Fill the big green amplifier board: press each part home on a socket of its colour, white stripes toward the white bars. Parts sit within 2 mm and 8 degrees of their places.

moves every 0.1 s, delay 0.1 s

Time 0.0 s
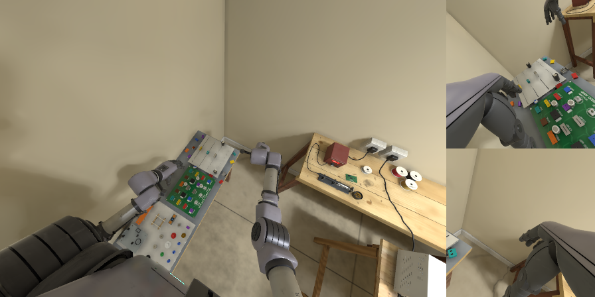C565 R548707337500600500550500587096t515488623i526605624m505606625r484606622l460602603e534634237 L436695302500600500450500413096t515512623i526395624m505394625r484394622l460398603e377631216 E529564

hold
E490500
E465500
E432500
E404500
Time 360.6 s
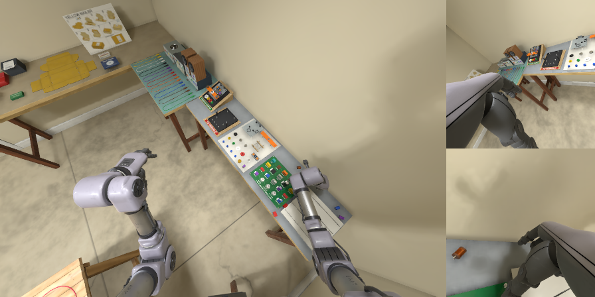C564 R631707302500600503600500496057t515496625i525593626m505543574r489540566l473538559e593646221 L432637298493600506495505400096t515512623i526395624m505394625r484394622l460398603e451649222 E494564

R523497474499512500500t500507499i500495499
R528498469499513500500t500505499i499493500
R531499464499514500500t500506500i499490500
R533500462499515500500t500509500i499490500
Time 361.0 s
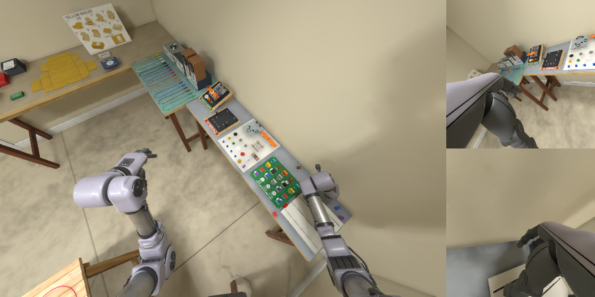C564 R641706291501600502598500479045t515505624i524586626m505543574r489540566l473538559e600643216 L432637298493600506495505400096t515512623i526395624m505394625r484394622l460398603e451649222 E494564

R534501460499515499500t500511500i499489500
R535502460499515499500t500510500i500495500
R534504461499514500500t500498500i500499500
R532506464499514500500t501511498i499485497m500500499r500500499l500500499
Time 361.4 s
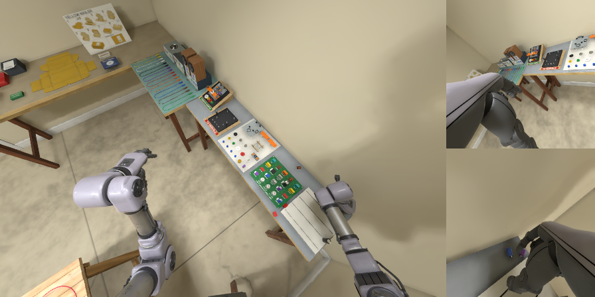C564 R658707271502600500589499455029t515516625i523575626m505543574r489540566l473538559e617632206 L432637298493600506495505400096t515512623i526395624m505394625r484394622l460398603e451649222 E494564

R527509469499514500500t500499500i500498500m500501500r500501500l500500501
R521513475499513500500t499502500r500501500l500500501
R514518484500510500500t499499501m500500501r500500501
R508521491500507500500
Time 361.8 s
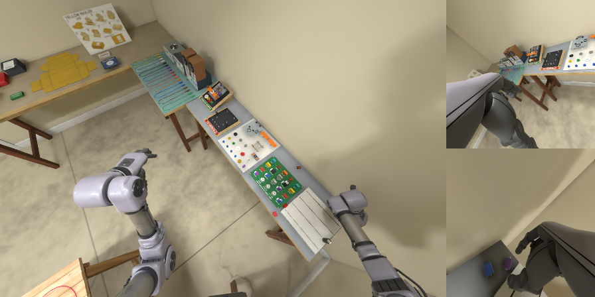C564 R667712260502600499580498440026t515518624i523572626m505544574r489541566l473538560e621629205 L432637298493600506495505400096t515512623i526395624m505394625r484394622l460398603e451649222 E494564

R503521495
R501516498499501499500
R500508500
hold
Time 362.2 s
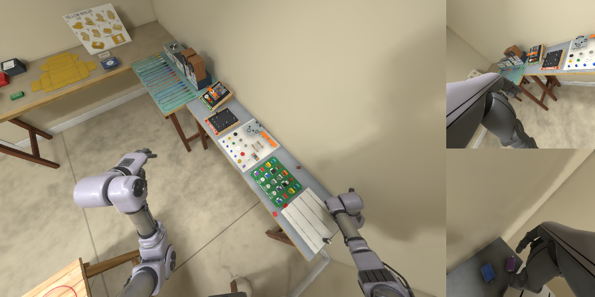C564 R669720259502600498577498436025t515519625i523573626m505544575r489540567l473538560e615634210 L432637298493600506495505400096t515512623i526395624m505394625r484394622l460398603e452649222 E494564

R500500500
hold
hold
R504500498501501500500
R507502495
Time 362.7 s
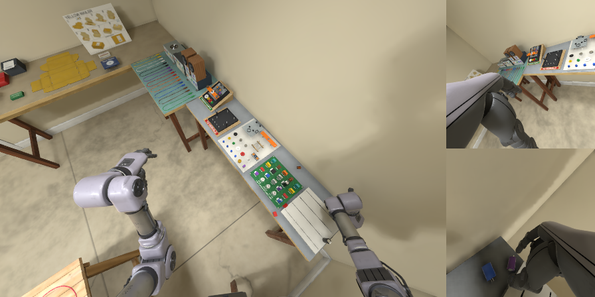C564 R669720258502600499576498436025t515519625i523573626m505544575r489540567l473538560e616633210 L432637298493600506495505400096t515512623i526395624m505394625r484394622l460398603e451649222 E494564

R506507495500501500500
R502512498
R500513500
R500511500
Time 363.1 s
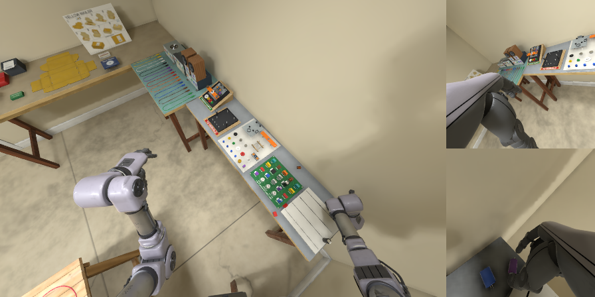C564 R671724257502600499576498435025t515519625i523573626m505544575r489540567l473538560e614634212 L432637298493600506495505400096t515512623i526395624m505394625r484394622l460398603e451649222 E494564

R500507500
hold
hold
hold
Rt500504500i500498500
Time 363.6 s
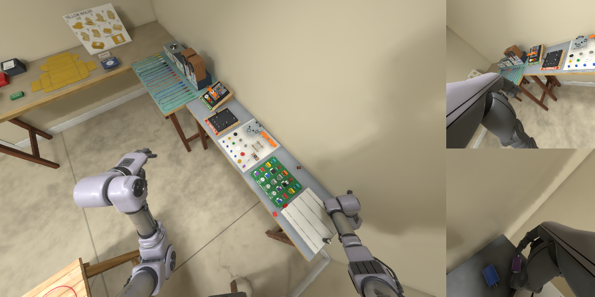C564 R671726257502600499576498435025t515519625i523573626m505544575r489540567l473538560e612636214 L432637298493600506495505400096t515512623i526395624m505394625r484394622l460398603e452649222 E494564

Rt500508500i499494500
hold
Rt500506500i499494500
Rt500506500i499494500
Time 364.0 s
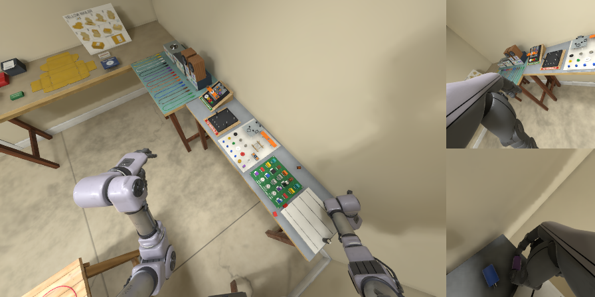C564 R671726257502600499576498435015t515526625i522568626m505544575r489540567l473538560e612636214 L432637298493600506495505400096t515512623i526395624m505394625r484394622l460398603e451649222 E494564

Rt500506500i499494500
Rt501502499i500498499
Rt501505498i500494498m500500499r500500499l500500499
Rt501510497i499490497m500500497r500500497l500500497
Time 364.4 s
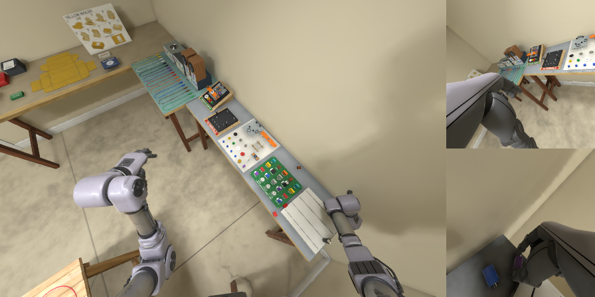C564 R671726257502600499576498435011t515528625i522565626m505544575r489540567l473538560e612636214 L432637298493600506495505400096t515512623i526395624m505394625r484394622l460398603e451649222 E494564

Rt501512496i499488496
R500499500t502512497m500500497r500500497l500500497
R500493500i499488496m500500497r500500497l500500498
R500487500m500500497r500500497l500500498
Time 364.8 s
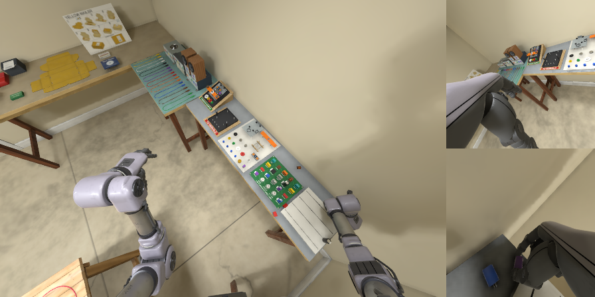C564 R671725257502600499576498435009t514529624i522564625m505544571r489540563l473538556e612636214 L432637298493600506495505400096t515512623i526395624m505394625r484394622l460398603e451649222 E494564

R499484500500499500500m500500497r500500497l500500498
R494483500500497501500
R487485499499494501500m500500497r500501497l500501498
R480490498498492501500
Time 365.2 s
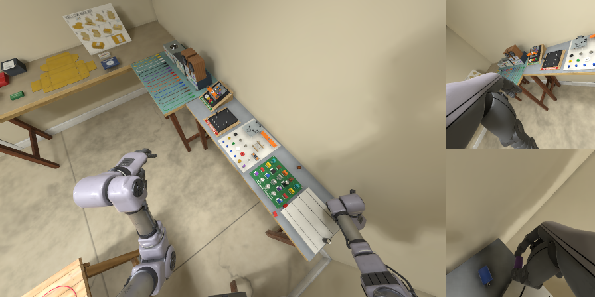C564 R669718257502600499578498438009t514529624i522563625m505544568r489540559l473538554e617632208 L432637298493600506495505400096t515512623i526395624m505394625r484394622l460398603e451649222 E494564

R472494498498491501500m500500497r500501498l500501498
R467497498497490501500
R467500498497490501500t503512497m500501498r500501499l500501498
R471503499498490501500
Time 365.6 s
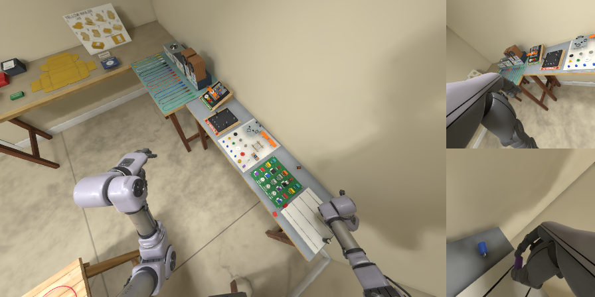C564 R656716256501600495586497449009t514529624i522563625m505544564r488541557l472539552e615632200 L432637298493600506495505400096t515512623i526395624m505394625r484394622l460398603e451649222 E494564

R478505499499491501500
R485507500499493501500
R493509500
R498511500500499500500
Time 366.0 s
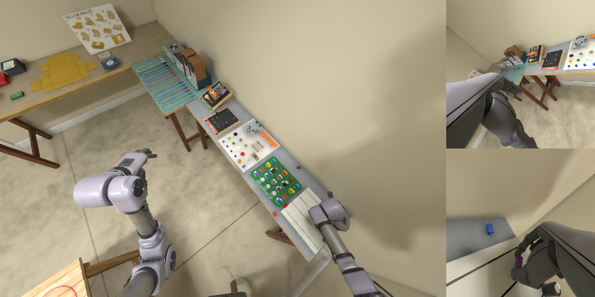C564 R648718256501600493592497460010t514529624i522563625m505545563r488542557l472540551e609635196 L432637298493600506495505400096t515512623i526395624m505394625r484394622l460398603e452649222 E494564

R499507500500499500500
hold
hold
R501502500
R501505500
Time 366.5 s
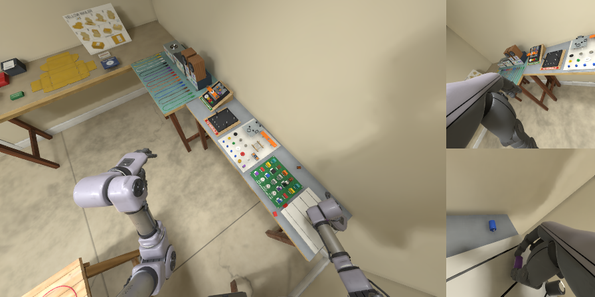C564 R647721255501600493592497461010t514529624i522563625m505545563r488542557l472540551e607637197 L432637298493600506495505400096t515512623i526395624m505394625r484394622l460398603e451649222 E494564

R500505500
R500505500
hold
hold
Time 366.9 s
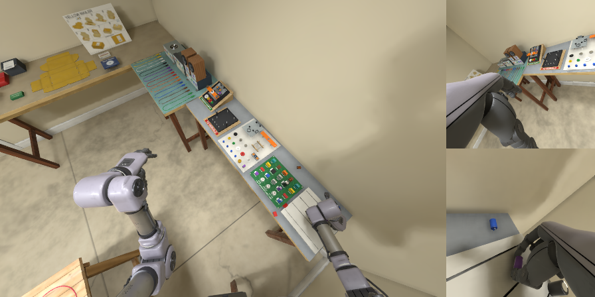C564 R648723255501600493592497461010t514529624i522563625m505545563r488542557l472540551e606638197 L432637298493600506495505400096t515512623i526395624m505394625r484394622l460398603e451649222 E494564

R500500500
hold
Rt502509498i499491498m500500499r500501499
Rt501503499i500497499m500500499r500501500
Rt500499500i500500499m500500501r500499500
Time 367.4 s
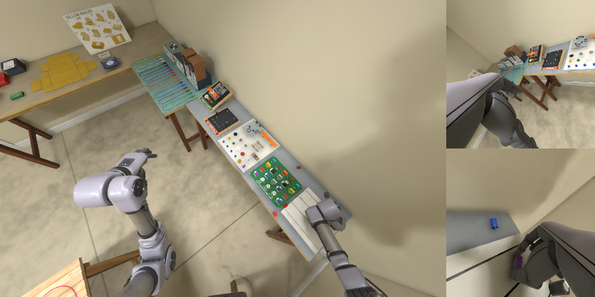C564 R647723256501600493592497461010t514529624i522564626m505545563r488543556l472540551e606638198 L432637298493600506495505400096t515512623i526395624m505394625r484394622l460398603e451649222 E494564

Ri500501500m500500501r500499501
Rt500499500
Ri500501500
Rt500497500i500502500
